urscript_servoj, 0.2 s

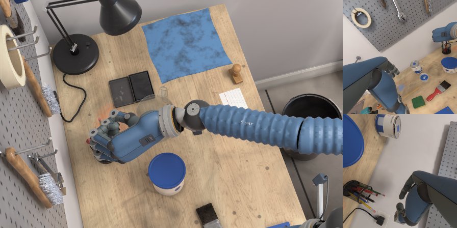R joints 102 -18 -60 60 -32 24 11, 1071 -490 261, 60 -72 -35, 75 66 -6, 5, tips 30 53 176, 33 97 179, 10 70 119, -18 65 107. L joints 133 13 59 83 100 61 -114, 773 11 383, -1 0 -100, -100 0 1, 154, tips 26 17 196, 37 -167 199, 7 -168 200, -22 -169 194. Torso joints 332. Camera 977 220 1713, -7 -43 -90, -97 25 -4
servoj([1.7865, -0.3102, -1.0449, 1.0523, -0.5632, 0.4225, 0.1907]) # right
rq_move(248) # right
set_thumb([0.030, 0.053, 0.176]) # right
set_index([0.033, 0.097, 0.179]) # right
set_middle([0.010, 0.070, 0.119]) # right
set_ring([-0.018, 0.065, 0.107]) # right
servoj([2.3201, 0.2200, 1.0240, 1.4468, 1.7511, 1.0680, -1.9897]) # left
rq_move(0) # left
set_thumb([0.026, 0.017, 0.196]) # left
set_index([0.037, -0.167, 0.199]) # left
set_middle([0.007, -0.168, 0.200]) # left
set_ring([-0.022, -0.169, 0.194]) # left
set_torso([0.332])

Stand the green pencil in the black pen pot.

servoj([1.8845, -0.4361, -1.0297, 1.3296, -0.5288, 0.5196, 0.1387]) # right
set_middle([0.010, 0.071, 0.119]) # right
set_ring([-0.018, 0.064, 0.107]) # right
servoj([2.3206, 0.2193, 1.0230, 1.4487, 1.7473, 1.0645, -1.9852]) # left
